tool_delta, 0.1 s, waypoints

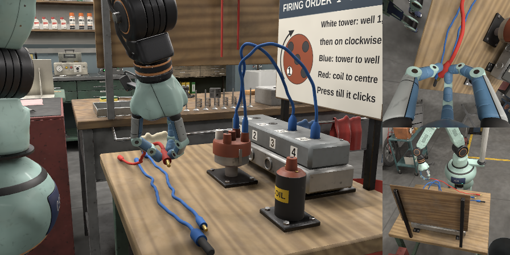R -45 182 641, 9 94 32, 97 -16 20, 9, tips 0 -16 146, 10 8 143, -4 8 142. Base. Camera 326, 0 21 98, 100 1 0

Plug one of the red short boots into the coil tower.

R500526466488525510491t500521488i487487490m511485490 B500500500
